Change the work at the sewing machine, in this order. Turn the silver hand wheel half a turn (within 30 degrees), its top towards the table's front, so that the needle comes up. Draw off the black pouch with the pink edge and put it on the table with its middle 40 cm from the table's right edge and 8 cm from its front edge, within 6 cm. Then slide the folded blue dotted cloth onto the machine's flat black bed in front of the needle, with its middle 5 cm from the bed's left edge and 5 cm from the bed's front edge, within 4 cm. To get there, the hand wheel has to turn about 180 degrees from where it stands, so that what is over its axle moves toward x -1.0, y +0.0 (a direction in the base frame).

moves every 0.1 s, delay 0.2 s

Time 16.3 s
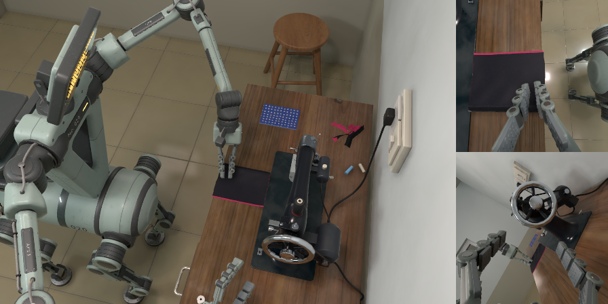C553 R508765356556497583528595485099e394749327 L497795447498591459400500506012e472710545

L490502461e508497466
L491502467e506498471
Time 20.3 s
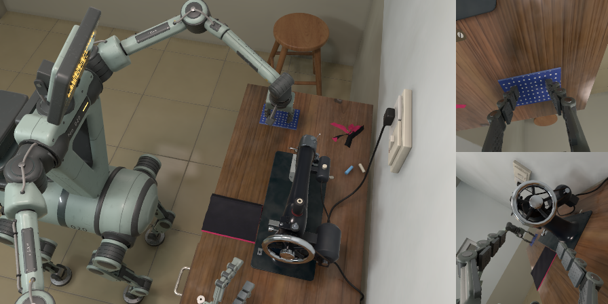C553 R508765356556497583528595485099e394749327 L543794507508594533403500523056e475716541

Le501506502
hold
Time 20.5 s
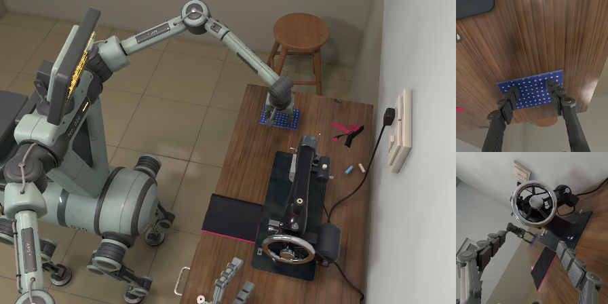C553 R508765356556497583528595485099e394749327 L543795507508594533403500523057e475716541

hold
hold
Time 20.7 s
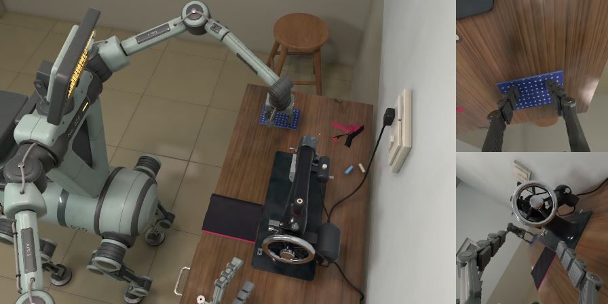C553 R508765356556497583528595485099e394749327 L543795507508594533403500523056e476717541

L492502498500508500500
L485502496500515500500
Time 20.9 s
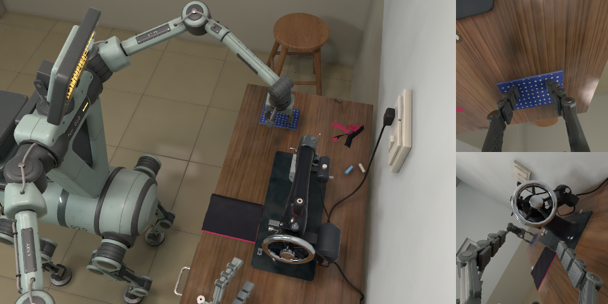C553 R508765356556497583528595485099e394749327 L543795507508594533403500523056e476717541

L482502495500518500500
L482502495500518501500
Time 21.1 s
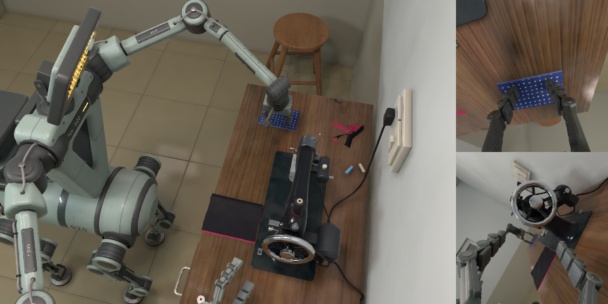C553 R508765356556497583528595485099e394749327 L540795506512594532406500534056e474716545

L482502495500518501500
L482502495500518500500
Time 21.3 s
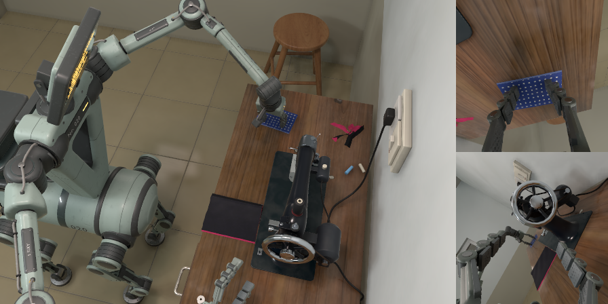C553 R508765356556497583528595485099e394749327 L536795505516594530411500547056e472715548

L482502493500519501500
L483502492500519501500
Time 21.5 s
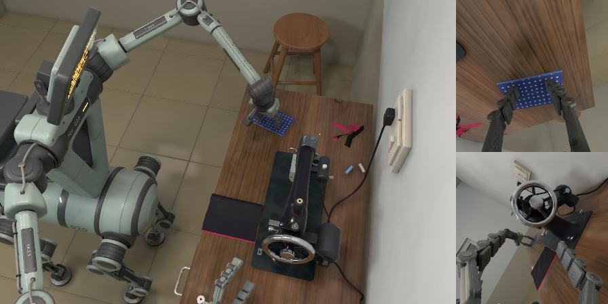C553 R508765356555497583528595485099e394749327 L532795504521594528419501558056e470714552

L484502492500518501500e493497511
L484502491500518501500e493497510
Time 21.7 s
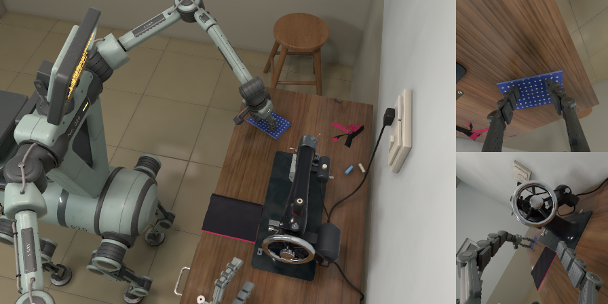C553 R508765356555497583528595485099e394749327 L529795502524594525428500569056e469714555

L485502490500519500500e494499510
L486502489500519501500e495500509
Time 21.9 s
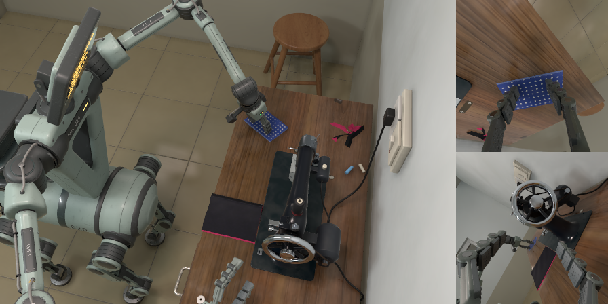C553 R508765356555497583528595485099e394749327 L525795500527594521438500579056e467713557

L487502487500518501500e496500507
L488502486500518501500e497501505
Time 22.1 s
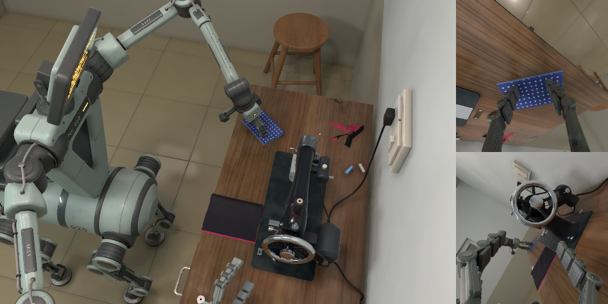C553 R508765356556497583528595485099e394749327 L522795498530594517450500587056e466713559

L490502485500519501500e498501504
L492502485500519500500e498501504
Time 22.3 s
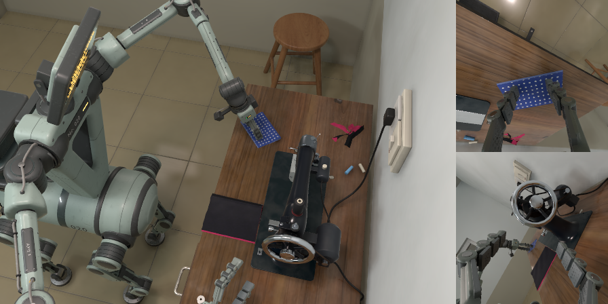C553 R508765356555497583528595485099e394749327 L520795494532594513462500593056e465713560

L493502485499519500500e498500503
L493502484500518501500e500501501
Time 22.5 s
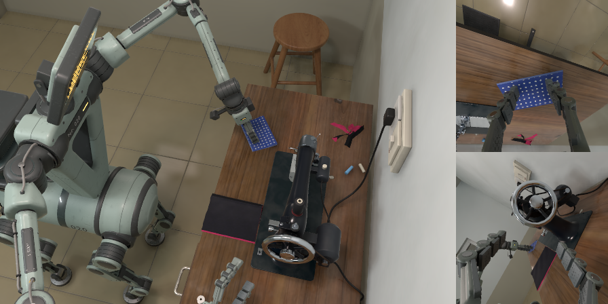C553 R508765356556497583528595485099e394749327 L518795491534594509476500597056e465713561

L495502484500518501500e501503500
L496502483500519501500e501503500
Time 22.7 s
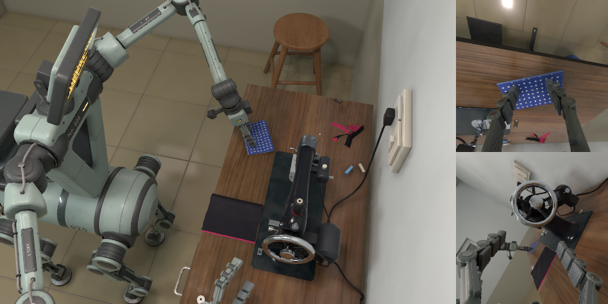C553 R508765356556497583528595485099e394749327 L517795488534594504489500599056e465713561

L498502483500519500500e502502499
L500502482500518500500e503501497
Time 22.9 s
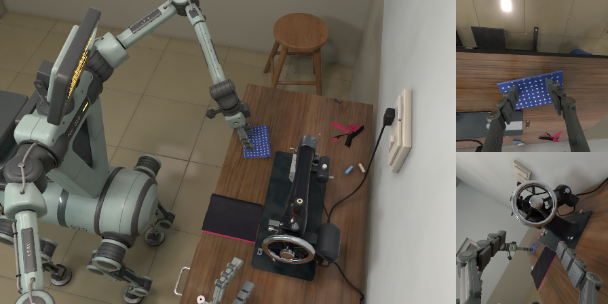C553 R508765356556497583528595485099e394749327 L516795484534594499503500600056e465714561

L504502478500513500500
L509502474500508500500
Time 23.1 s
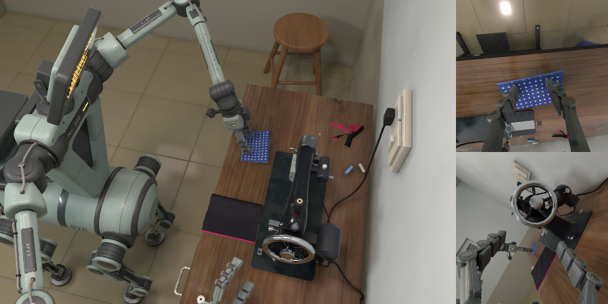C553 R508765356556497583528595485099e394749327 L516795480534594495517500599056e466714560

L515502474
L521502478
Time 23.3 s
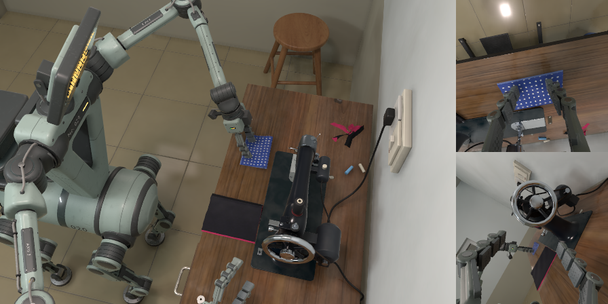C553 R508765356556497583528595485099e394749327 L518795475534594493523499597056e468714556

L524502483
L524502488
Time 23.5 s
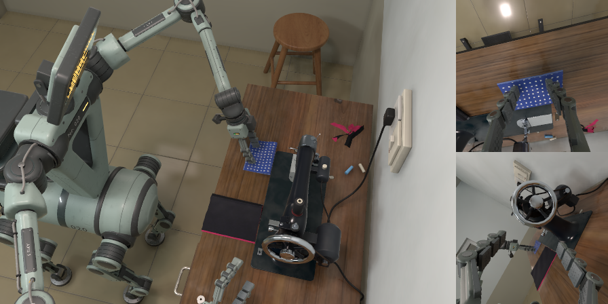C553 R508765356556497583528595485099e394749327 L522795470533594492523499597056e471714551

L523502492
L522501493
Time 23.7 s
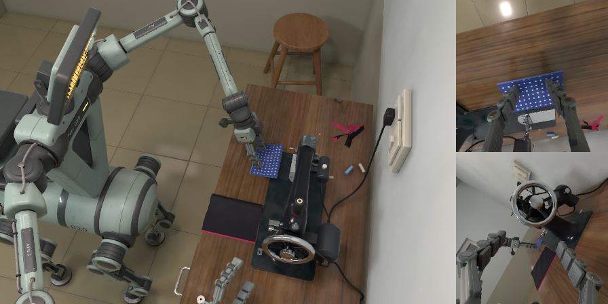C553 R508765356556497583528595485099e394749327 L527795467533594492523500597056e473715547

L520500493
L518498495e504500489
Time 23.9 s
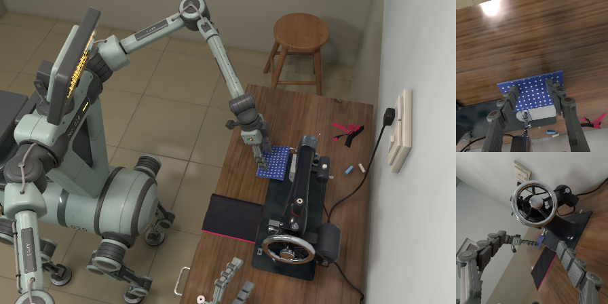C553 R508765356556497583528595485099e394749327 L532795466533594492523500597056e474716544

L515499496e503499490
L512501497
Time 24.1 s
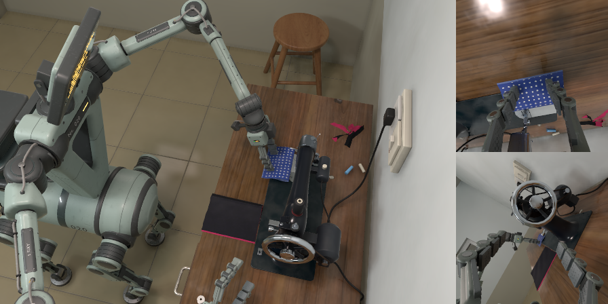C553 R508765356556497583528595485099e394749327 L536794464533594492524500597056e475716542

L507502498500500500500
hold
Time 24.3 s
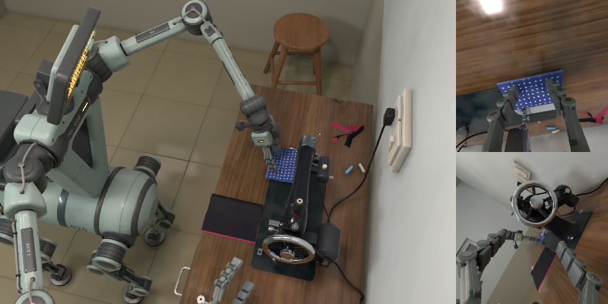C553 R508765356556497583528595485099e394749327 L538794464533594492524500597056e476716540

hold
hold
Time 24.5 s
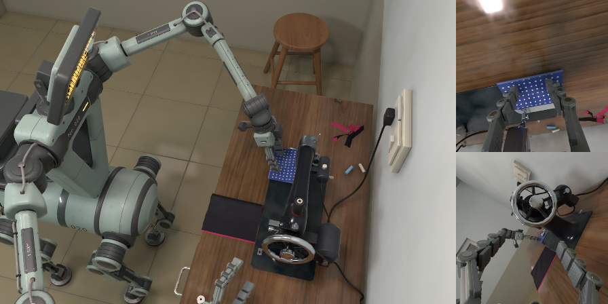C553 R508765356556497583528595485099e394749327 L539794463533594492523500597056e476717539

L497492501
L494482503500500500507
L489473505
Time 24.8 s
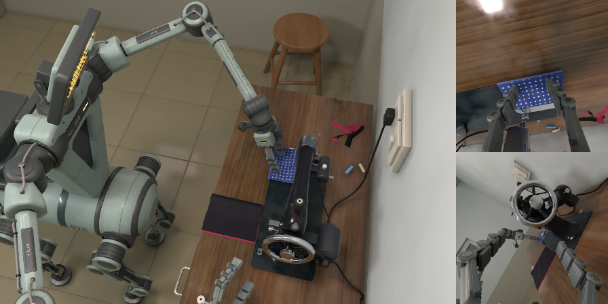C553 R508765356556497583528595485099e394749327 L539794463533594492523500597056e476716540

L483469509500500500523
L475469515
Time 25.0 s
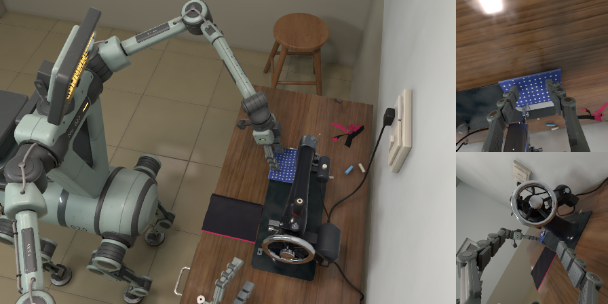C553 R508765356556497583528595485099e394749327 L537789464534594492523500597056e474713542

L467471519500500501530
L466476519e481486527
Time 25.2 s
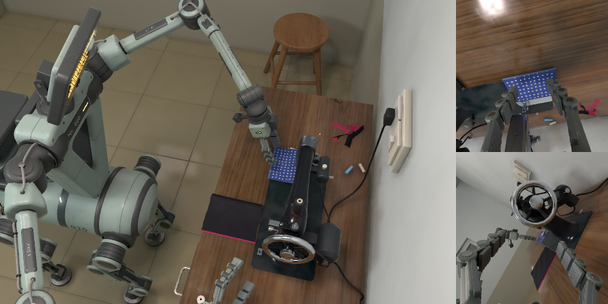C553 R508765356555497583528595485099e394749327 L533782467534594492523500597070e471710547

L470480518500500501520
L476485515
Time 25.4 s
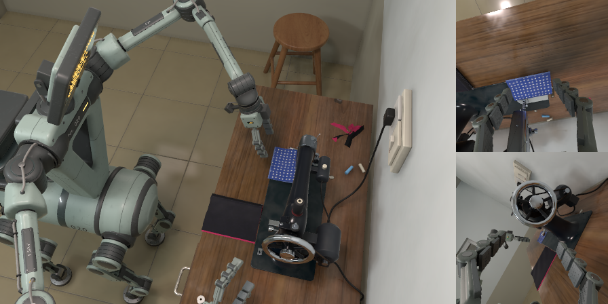C553 R508765356555497583528595485099e394749327 L525776471534594491524500597095e467707554

L481489511
L490495506
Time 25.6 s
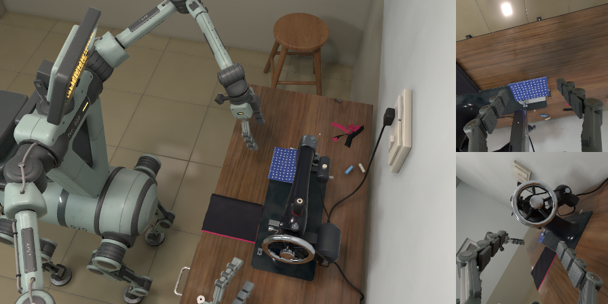C553 R508765356555497583528595485099e394749327 L519772475534594491524501597104e463706558

L497499502
hold
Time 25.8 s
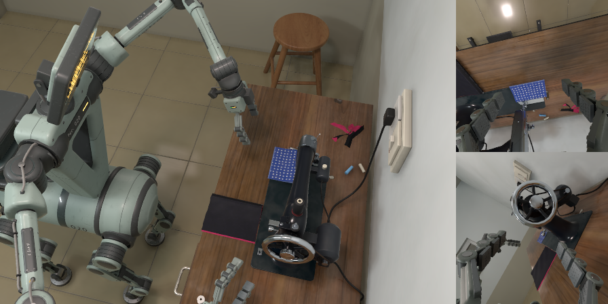C553 R508765356555497583528595485099e394749327 L515770477533594491524501597110e462706560

hold
hold
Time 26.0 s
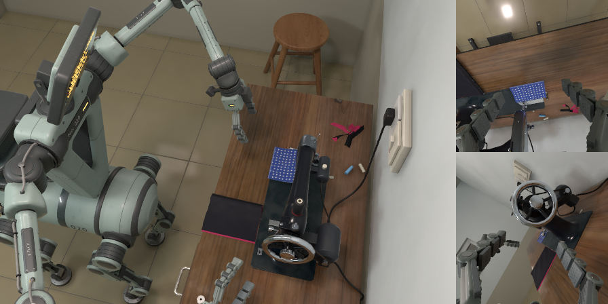C553 R508765356556497583528595485099e394749327 L515770477533594492524500597110e462706560

hold
hold
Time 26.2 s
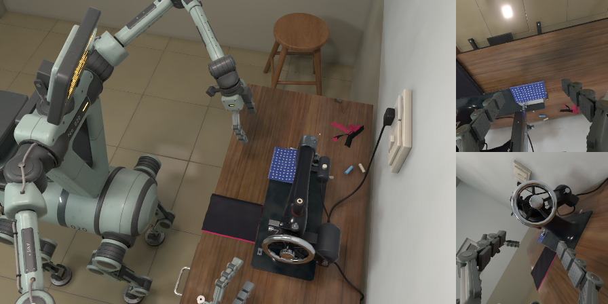C553 R508765356556497583528595485099e394749327 L515770477533594492524500597110e462706560

hold
hold
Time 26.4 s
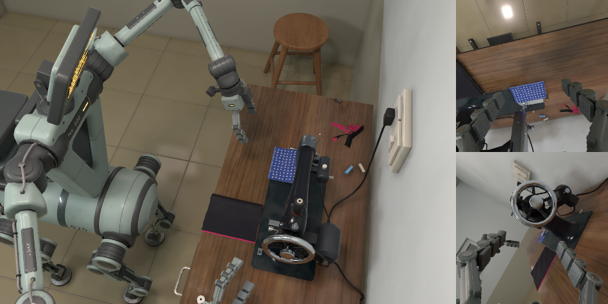C553 R508765356556497583528595485099e394749327 L515770477533594492524500597110e462706560

hold
hold
